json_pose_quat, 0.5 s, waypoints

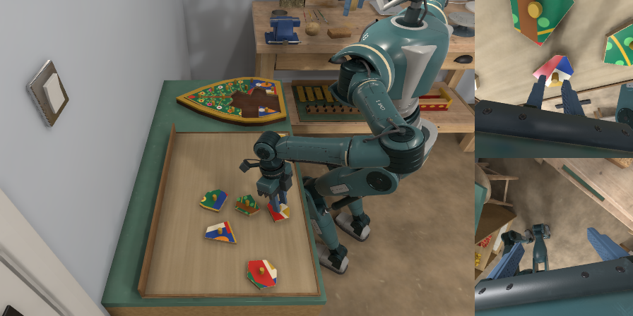R 356 -323 290, 0 0 -100, 0 -100 0, 110. L 41 546 48, -27 -3 -96, 12 -99 0, 28. Base. Camera -256 1040 801, 49 -51 -71, -73 -69 0
{"right": {"position": [0.356, -0.323, 0.290], "rotation": [0.000, 1.000, 0.000, 0.000], "gripper": 0.110}, "left": {"position": [0.041, 0.546, 0.048], "rotation": [0.009, 0.989, 0.060, -0.136], "gripper": 0.028}, "base": [0.000, 0.000, 0.000]}

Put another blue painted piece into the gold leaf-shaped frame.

{"left": {"position": [0.041, 0.546, 0.036], "rotation": [0.008, 0.989, 0.059, -0.137], "gripper": 0.000}}
